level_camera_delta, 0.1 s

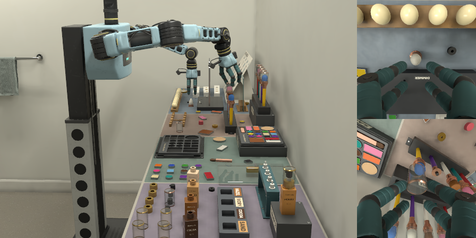R 241 362 1913, 30 94 16, -44 -2 90, 29, tips 19 -22 131, 19 23 131, -19 20 131, -19 -20 131. L 70 516 2423, 0 100 0, 7 0 100, 28, tips 18 22 131, 19 -22 131, -19 -22 131, -19 22 131. Base. Camera 1424, 0 27 96, 100 2 0

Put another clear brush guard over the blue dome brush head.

R510507515500500500496t500502499i500498500m500499500r500501500 L500501501500500500500t500500500i500500500m500500500r500500500
